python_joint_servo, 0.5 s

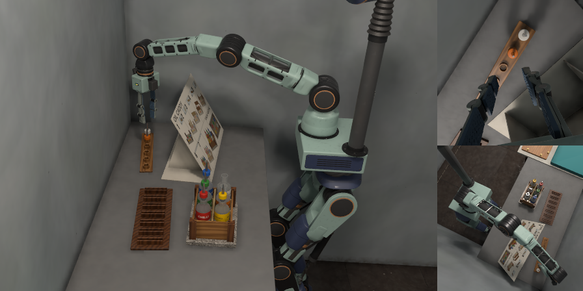R joints 6 65 -21 41 20 77 16, 693 -153 145, -1 1 -100, -59 -81 0, 46. Torso joints 380. Base. Camera 347 1666 1110, 3 -86 -51, -100 -5 4
arm.servo_j([0.101, 1.132, -0.368, 0.724, 0.343, 1.343, 0.278])
arm.gripper.move(0.046)
torso.move(0.380)
base.move(0.000, 0.000, 0.000)

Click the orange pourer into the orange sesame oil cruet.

arm.servo_j([0.153, 1.255, -0.367, 0.596, 0.357, 1.333, 0.331])
base.move(0.000, 0.000, -0.001)
